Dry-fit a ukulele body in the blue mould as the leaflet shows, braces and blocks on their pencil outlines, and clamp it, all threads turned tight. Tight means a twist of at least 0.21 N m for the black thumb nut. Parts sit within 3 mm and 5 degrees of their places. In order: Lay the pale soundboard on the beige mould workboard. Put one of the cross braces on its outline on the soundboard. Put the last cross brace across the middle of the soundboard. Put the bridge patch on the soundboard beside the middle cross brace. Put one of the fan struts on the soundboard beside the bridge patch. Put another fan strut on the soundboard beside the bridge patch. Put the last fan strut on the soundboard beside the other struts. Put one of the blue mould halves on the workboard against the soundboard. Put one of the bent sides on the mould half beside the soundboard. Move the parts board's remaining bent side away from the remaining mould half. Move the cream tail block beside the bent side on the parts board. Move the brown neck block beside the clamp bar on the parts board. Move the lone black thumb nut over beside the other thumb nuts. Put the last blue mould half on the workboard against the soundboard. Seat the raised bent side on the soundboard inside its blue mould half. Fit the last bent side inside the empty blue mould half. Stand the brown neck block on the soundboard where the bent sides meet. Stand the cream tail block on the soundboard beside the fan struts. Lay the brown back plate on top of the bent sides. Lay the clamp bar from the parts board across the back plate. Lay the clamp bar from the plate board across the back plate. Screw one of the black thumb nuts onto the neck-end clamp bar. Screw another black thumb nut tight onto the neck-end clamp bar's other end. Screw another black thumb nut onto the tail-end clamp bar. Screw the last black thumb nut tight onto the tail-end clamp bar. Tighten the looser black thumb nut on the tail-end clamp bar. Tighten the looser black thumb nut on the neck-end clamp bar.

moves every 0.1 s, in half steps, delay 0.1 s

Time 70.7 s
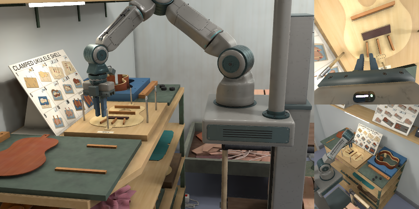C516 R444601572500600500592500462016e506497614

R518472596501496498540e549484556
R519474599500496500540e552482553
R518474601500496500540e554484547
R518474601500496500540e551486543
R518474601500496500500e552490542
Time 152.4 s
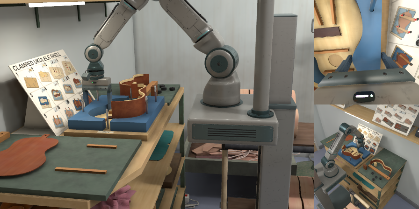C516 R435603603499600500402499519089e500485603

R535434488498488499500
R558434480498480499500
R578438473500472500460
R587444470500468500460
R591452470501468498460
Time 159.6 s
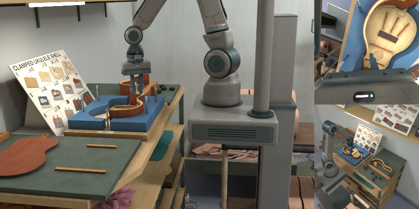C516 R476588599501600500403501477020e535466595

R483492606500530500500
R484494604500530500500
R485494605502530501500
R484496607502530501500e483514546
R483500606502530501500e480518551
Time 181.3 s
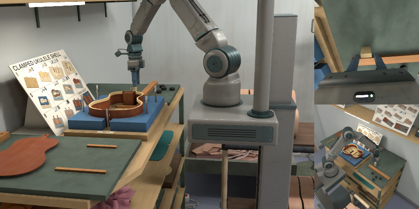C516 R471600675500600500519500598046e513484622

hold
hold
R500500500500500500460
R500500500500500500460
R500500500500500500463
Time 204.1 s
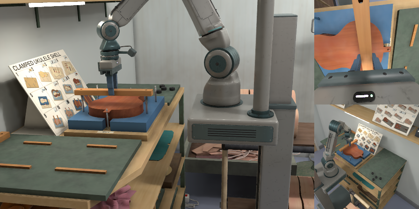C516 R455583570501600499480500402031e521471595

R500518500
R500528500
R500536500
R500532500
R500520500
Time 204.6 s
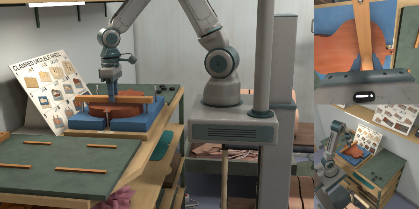C516 R455590570501600500481500402031e516473596

R500508500
hold
hold
hold
R500500500500500500511
hold
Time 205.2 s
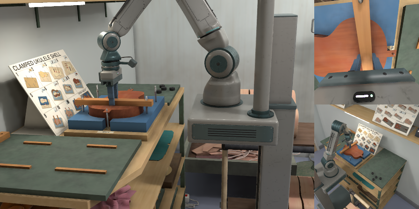C516 R455592570501600500480500402032e515474596

hold
hold
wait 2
R502484501
R502464501e523490504
R500448500
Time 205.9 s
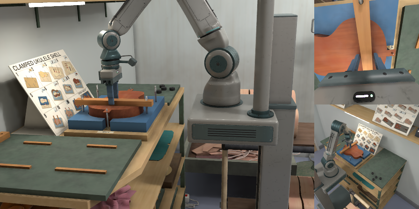C516 R455588570501600500481500402042e517472596

R500442500
R500450500
R500466500
R500484500
hold
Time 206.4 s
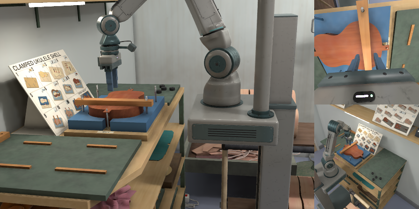C516 R455577570500600499480500402042e524469595

hold
R500500500
B495500499
B487500498
B478500496
B469500494
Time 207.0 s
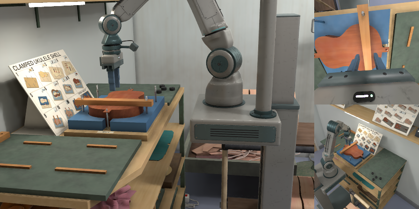C516 R460577570501600500480500402042e529469594

B461500491
B454501490
B447501489
B442501490
B437501490
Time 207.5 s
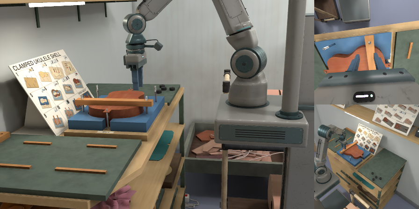C516 R486577569501600499477500403042e555469590

B434501489
B432501489
B431501489
B431501488
B433501489
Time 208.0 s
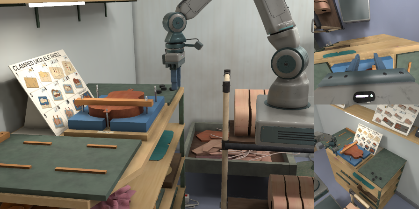C516 R522577564501600499472500404042e592469583

B436501489
B440501490
B445500491
B452500492
B459500492
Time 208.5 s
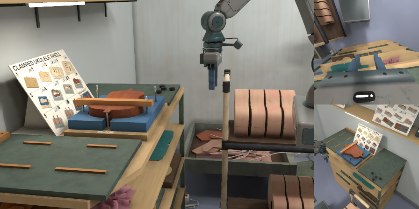C516 R552577559500600500469500405042e623469575

B466500493
B474500495
B483500497
B492500499
B492500509
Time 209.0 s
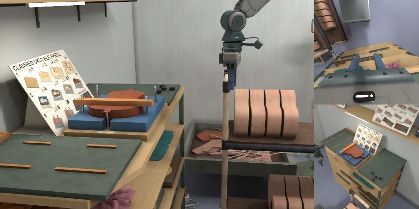C516 R564577557500600499467500406042e636469572

B481500525
R504498498 B468499542
R507496495 B462498550
B465499544
B478499526
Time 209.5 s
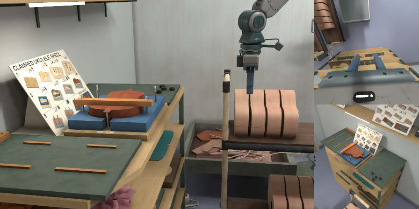C516 R580577536500600500480500402042e648469561

B494500510
R494502503 B506500506
B514500514
B521500527
R501500498 B528501538
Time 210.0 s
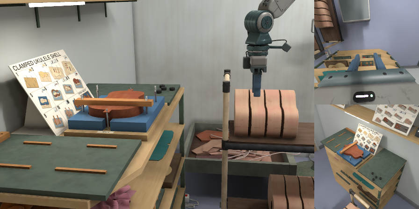C516 R577577530500600500486500401042e644469558

B534501547
B539502554
R499500497 B544502560
R499500497 B549503566
B553503571
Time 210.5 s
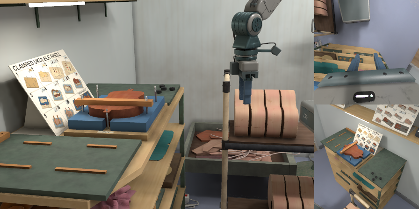C516 R563577510501600500505500400042e626469551

B556504576
B558504578
B559505580
B560505580
B559505579
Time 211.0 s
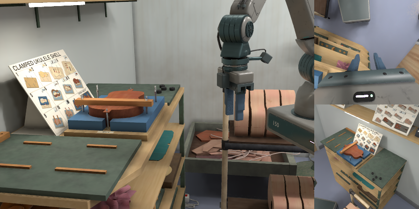C516 R547577468501600500537500407042e591469525

B557504575
B555504572
B552504568
B548503564
B543503556
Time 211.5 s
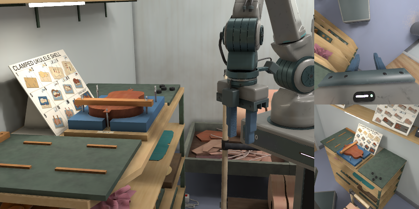C516 R544577430501600500561500420042e572469498

B537502549
B531502541
B525502532
B518501523
R499500502 B511501512
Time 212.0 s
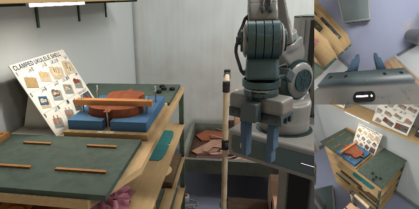C516 R547577410501600500572500430042e564469481

R498500503
hold
hold
hold
hold
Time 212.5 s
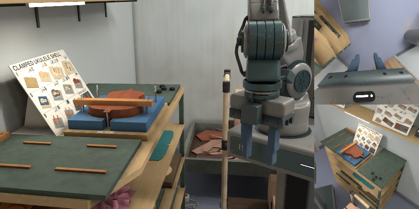C516 R547577409501600500572500431042e564469480

hold
hold
hold
hold
B500500499
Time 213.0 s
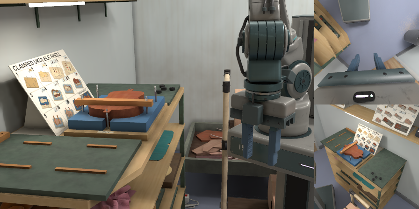C516 R547577409501600500572500431042e564469480

B502500494
B505500485
B509500473
R497500501 B512500462
R497500501 B515499453
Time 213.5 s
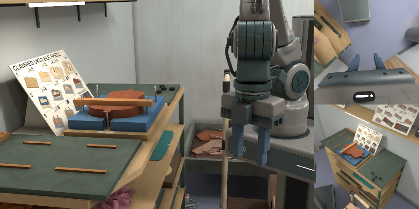C516 R538577410501600500568500427042e559469480

B517499445
B520499437
R497500501 B523498431
B525498424
B526498419
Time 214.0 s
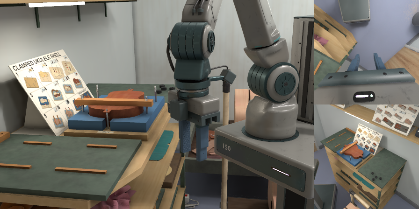C516 R508577420501600500550500413042e544469484

B527497416
B528497414
R499500502 B528497415
B528497416
B527497418
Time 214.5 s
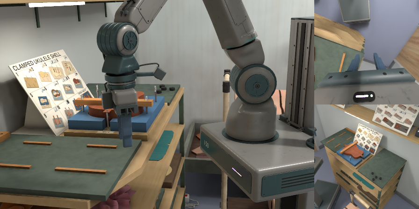C516 R472577444501600500521500402042e526469494

B526497422
B525497427
B524497434
B521498441
R501500498 B518498449
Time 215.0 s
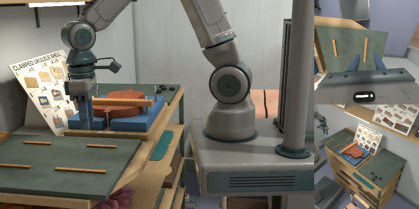C516 R447577474501600500494500400042e513469507

B516498457
B513498465
B509498474
B506499483
R502498497 B503499493
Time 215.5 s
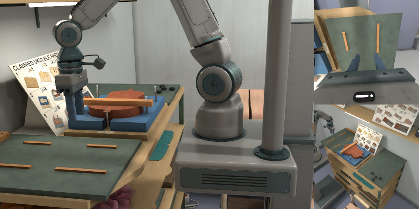C516 R439577489501600499482500402042e508469514

hold
R501500498
hold
hold
R485504503500492500500 B500500500
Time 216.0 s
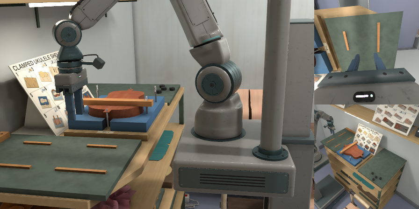C516 R439577489501600500482500402042e507469514

R466510506497480501500
R442520513495468501500
R423526518494458503540
R410528520494450503540
R406530519494446506540
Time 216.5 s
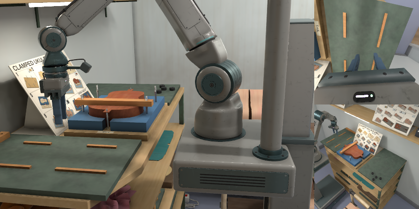C516 R422582492500600495515495401072e493478522

R403530520493446508538
R405530521493448508500
R405532521493448508500e431580539
R406532519495446509500e434586534
R405532521495446509500
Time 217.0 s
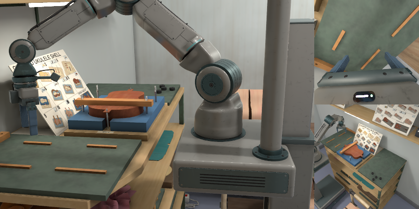C516 R396591499498599489562492422110e473499533

R404532518494448510500
R404534518494448510500
R405534517496448511500
R409532517496452511500
R419530516496456511500
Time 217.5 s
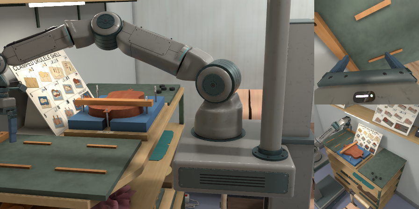C516 R370600504497598482592496460110e457527531

R438522511497466510500
R459514506498478508500
R480504502500490504500
hold
hold
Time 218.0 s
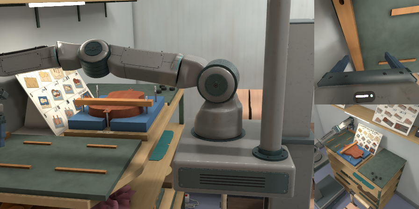C516 R361604506496598480598500478110e451541522

hold
R500516500
R500532500
R500536500
R500526500
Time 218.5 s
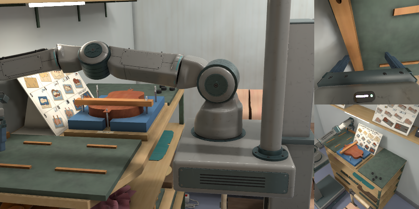C516 R361609506496598480598500478110e451543522

R500512500
hold
hold
R501500498502500501460
R500500500502500501460
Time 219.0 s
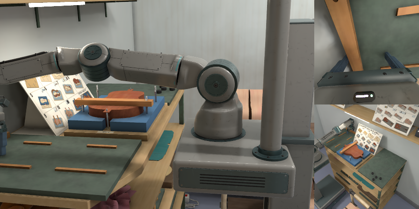C516 R361611506495598481598500478092e451543523

R502500501500500500460
R502500501500500500460
R500498500500500500460
R500500500500500500490
R500500500500500500490
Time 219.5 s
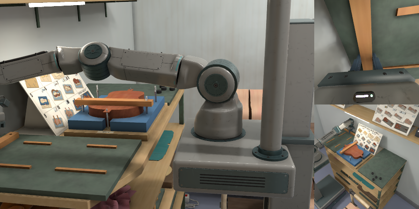C516 R361611506495598481598501478031e451543523

R500500500500500500490
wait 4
R504480500
R513462501500502500500
R537450500500508500500
R562448501501514498500e544406567
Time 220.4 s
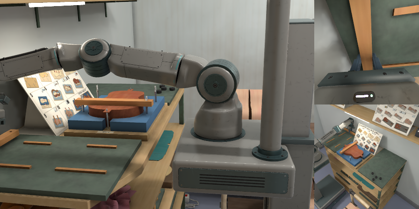C516 R363606506495598481597501476031e454534528

R579446504501518498500
R587448502501518498500
R592450500501518498500
R594450501502520497500
R593450503500520496500
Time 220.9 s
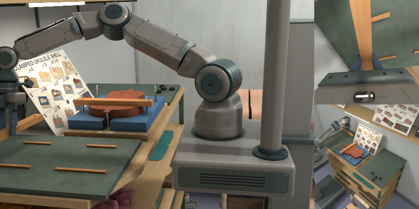C516 R385592506492598484592501460031e472506541

R591448502499520497500
R591448502501520498500
R591450502502520497500
R585454510502520497500e579436495
R577462524501520498500
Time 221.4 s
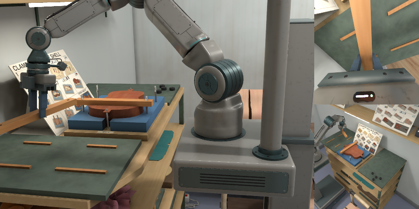C516 R410579507491599486582500443031e494484541

R563474550501524498500
R549488575501528498500
R542496591501530498500
R541496597500528500500
R542496596500528500500
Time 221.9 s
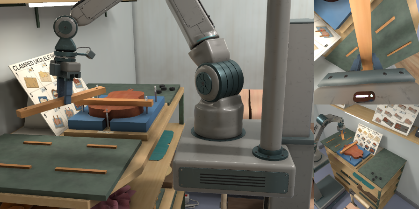C516 R426575524489599490566500425031e511476541

R542498596503530499500
R542498596503530499500e543490506
R542496596502530501500
R542498596502530501500
R540498595500528500500
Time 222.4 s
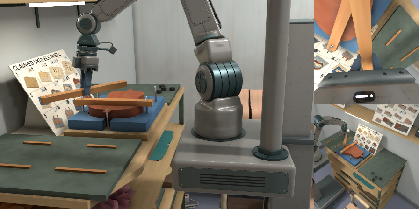C516 R436574548486599494545501410031e521473542

R540498595499528502500
R542498596501530503500
R542496596501530503500
R541496593501528503500e525506521
R542498596501528503500
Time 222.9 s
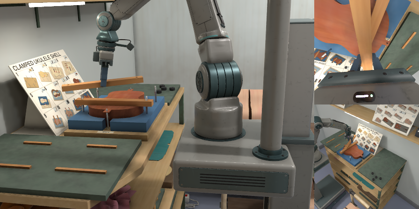C516 R449573577483599498515501401031e530473546

R542498596499530502500
R540496595499530502500
R539498592501528503500
R536506581501524503500
R528516563501520503500
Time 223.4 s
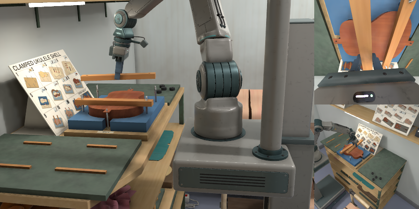C516 R461573603481598503488500401031e534476553

R517526538501512503500
R507528516
R502518504500502500500
R500506500
hold
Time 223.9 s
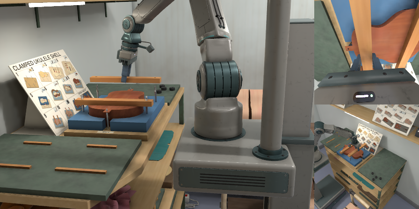C516 R464579610480598504480500402031e534479557

hold
R500508500
R500518500501500498500
R500518500
R498514499
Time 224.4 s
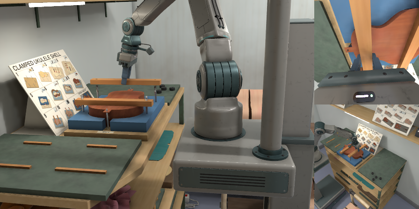C516 R464582610480598505480501402031e533480558

R500514500e503508511
R500516500
R500526500
R501536498
R500532500
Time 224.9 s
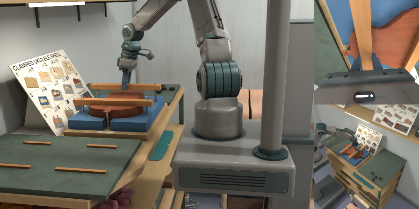C516 R464589610481598505480501402031e532482561

R500520500
R501508498
hold
hold
R500500500500500500511
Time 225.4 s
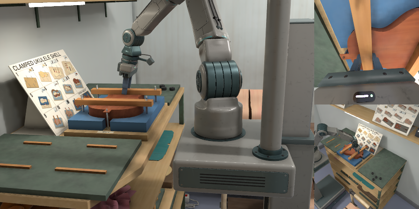C516 R464591610480598505480501402031e532483562

hold
hold
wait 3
R500484500
R500464500
R501446498
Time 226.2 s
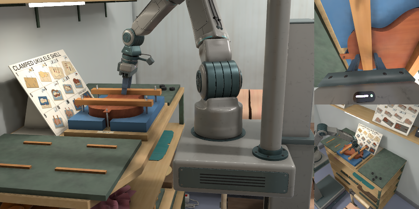C516 R464589610481598505480501402042e532482561

R500440500
R499450502
R500466500
R500482500
hold
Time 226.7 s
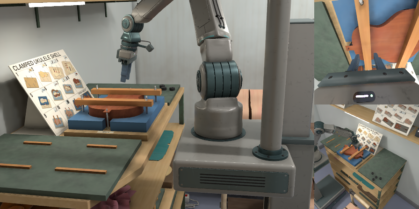C516 R464577610481598505480501402042e534478556

hold
hold
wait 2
B498500505
B495500513
B491500524
